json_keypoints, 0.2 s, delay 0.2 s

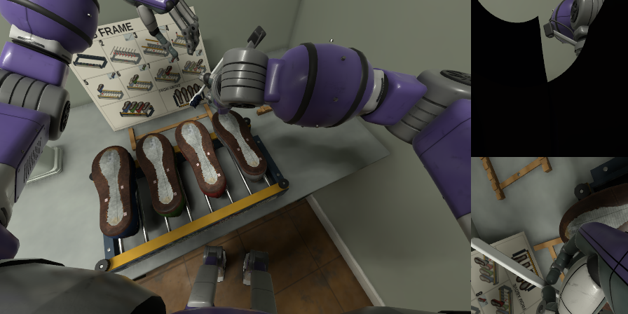R 489 121 228, 59 78 -22, 15 -37 -92, 0, tips 18 35 107, 19 53 108, 6 44 66, -10 41 59. L 515 169 300, -9 -31 -95, 6 95 -32, 30, tips 15 -25 124, 21 -69 125, 4 -69 125, -13 -70 121. Base. Head 6 63. Camera 132 6 536, 45 5 -89, 10 -100 0
{"right": {"points": [418.2, 27.2, 253.8, 487.2, 124.4, 236.9, 490.1, 117.1, 218.5], "thumb": [18.2, 34.7, 107.0], "index": [19.3, 53.2, 107.7], "middle": [6.4, 44.3, 66.2], "ring": [-10.0, 41.4, 59.4]}, "left": {"points": [525.5, 206.4, 413.1, 516.0, 192.5, 291.7, 513.0, 145.6, 307.4], "thumb": [14.9, -24.6, 124.2], "index": [20.7, -69.1, 125.3], "middle": [3.8, -69.2, 125.1], "ring": [-12.5, -70.0, 121.5]}, "base": [0.0, 0.0, 0.000], "head": [0.100, 1.099]}

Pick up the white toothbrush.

{"right": {"points": [438.9, 56.3, 258.4, 489.1, 165.6, 251.2, 496.8, 159.0, 233.9], "thumb": [18.5, 37.4, 106.0], "index": [19.8, 50.1, 105.9]}, "left": {"points": [498.9, 203.7, 416.3, 519.5, 187.5, 296.6, 505.7, 142.1, 310.6], "thumb": [15.0, -24.6, 124.2], "index": [20.7, -69.2, 125.3], "middle": [3.8, -68.8, 125.1], "ring": [-12.6, -69.9, 121.5]}, "base": [-0.1, 0.1, 0.000], "head": [0.100, 1.098]}
